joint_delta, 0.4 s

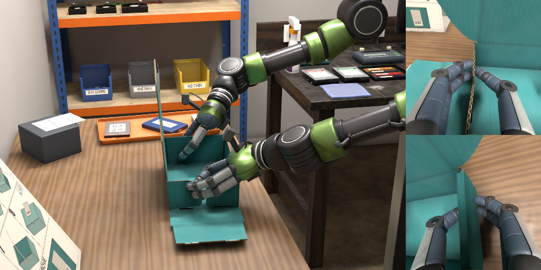R joints 1 -14 87 67 -55 45, 475 -120 30, 60 16 -78, 0 -98 -19, 5, tips 0 -12 143, 12 9 145, -12 12 145. L joints -21 -21 85 102 -18 -5, 459 98 52, 90 6 -44, 4 -100 -5, 0, tips 0 8 144, 12 -7 146, -12 -6 147. Torso joints 781. Base. Camera 513 1135 596, -6 -92 -38, -100 8 -2

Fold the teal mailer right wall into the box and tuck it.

R435468483570653333495t500504499i500496498m500493498 L501500498503498496500t500480489i500516492m500518491 B500500500
